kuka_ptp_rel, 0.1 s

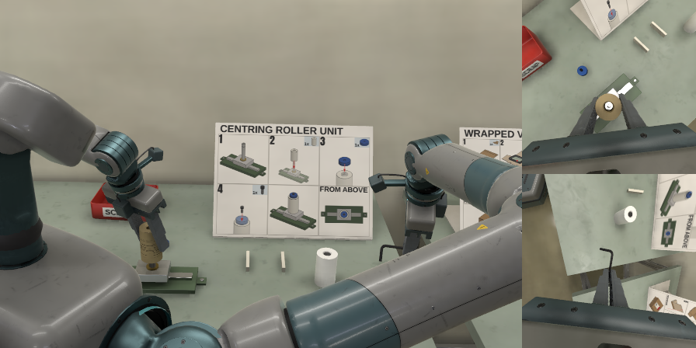R joints 122 48 -123 98 -81 59 -62, 707 -314 1000, 36 11 -93, 88 28 37, 4. L joints 111 48 -112 132 -104 73 83, 540 211 928, 34 -2 -94, -6 -100 0, 48. Torso joints 633. Base. Camera -300 -517 1625, 79 43 -43, 49 -87 3

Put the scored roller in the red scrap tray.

R: PTP_REL {A1 0.00, A2 -0.03, A3 0.01, A4 -0.05, A5 0.04, A6 0.02, A7 -0.03}
R: GRIP(0.0)
L: PTP_REL {A1 1.80, A2 0.07, A3 0.93, A4 -0.67, A5 2.70, A6 0.80, A7 -1.33}
L: GRIP(37.2)
